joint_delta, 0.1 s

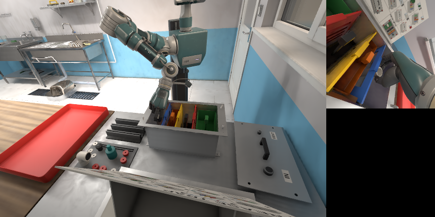R joints -38 133 19 130 60 -70 104, 443 -301 131, -13 -26 -96, 87 -49 1, 25, tips 15 26 124, 24 66 125, 6 65 125, -10 43 56, -22 42 51. Torso joints 654. Base. Camera 1012 -395 587, -80 17 -58, 26 96 -9

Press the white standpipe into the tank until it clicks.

R476502500497479502519485t501513497i499492498m500495498r500500500l500500501 B500500500
